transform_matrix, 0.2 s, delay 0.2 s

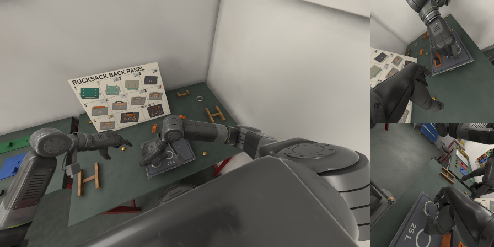R 272 23 910, 0 -1 -100, 0 100 -1, 25, tips 16 20 106, 16 75 108, 6 45 64, -10 42 58, -22 41 52. L 360 152 958, 0 0 -100, -27 96 0, 55, tips 15 1 125, 15 -94 126, 6 -44 74, -10 -40 66, -21 -39 59. Base. Head -23 55. Camera 58 -27 1465, 53 -22 -82, -39 -92 0
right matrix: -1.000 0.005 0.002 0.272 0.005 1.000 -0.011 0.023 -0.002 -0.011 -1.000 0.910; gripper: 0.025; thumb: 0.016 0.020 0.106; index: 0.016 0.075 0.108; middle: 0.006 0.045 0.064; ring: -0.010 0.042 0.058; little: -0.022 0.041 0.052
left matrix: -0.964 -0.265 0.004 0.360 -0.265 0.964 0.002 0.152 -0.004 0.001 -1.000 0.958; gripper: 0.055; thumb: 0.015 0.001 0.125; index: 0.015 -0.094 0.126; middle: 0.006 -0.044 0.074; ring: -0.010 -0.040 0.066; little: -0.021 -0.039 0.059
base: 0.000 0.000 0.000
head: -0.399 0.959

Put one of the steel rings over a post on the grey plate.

right matrix: -0.999 0.035 0.001 0.273 0.035 0.999 -0.012 0.020 -0.001 -0.012 -1.000 0.899; gripper: 0.010; thumb: 0.016 0.023 0.105; index: 0.016 0.071 0.107; ring: -0.010 0.041 0.058; little: -0.021 0.041 0.052
left matrix: -0.964 -0.265 0.004 0.360 -0.265 0.964 0.003 0.152 -0.005 0.001 -1.000 0.958; thumb: 0.016 0.001 0.124; ring: -0.010 -0.040 0.065
